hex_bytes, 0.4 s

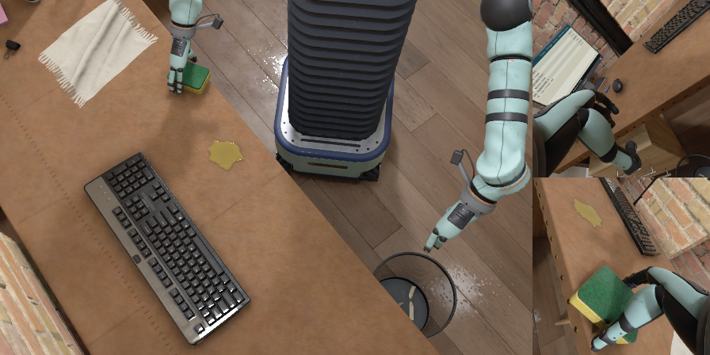R -254 1250 783, 1 100 0, -39 0 -92, 81, tips 13 -10 103, 18 89 104, 3 90 105. L 298 1114 313, -7 100 -4, 64 7 76, 33, tips 12 -8 92, 13 -71 93, 5 -36 63. Camera 2020, -4 93 37, 100 4 0

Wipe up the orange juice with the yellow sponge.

7FC7FF8018008008003518018A480B7FF75A80C8007517FF800800800800800800985800800800800800800800800800
